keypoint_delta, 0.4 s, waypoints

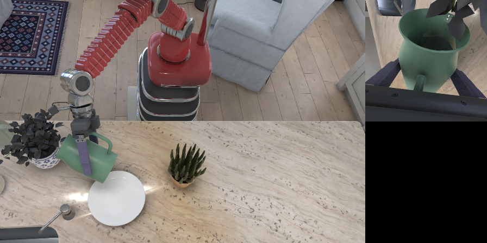R -171 983 422, 17 78 -60, 4 61 80, 109. Camera 2032, 11 85 52, 99 -13 0

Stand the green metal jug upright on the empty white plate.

R540504487496511511488496498
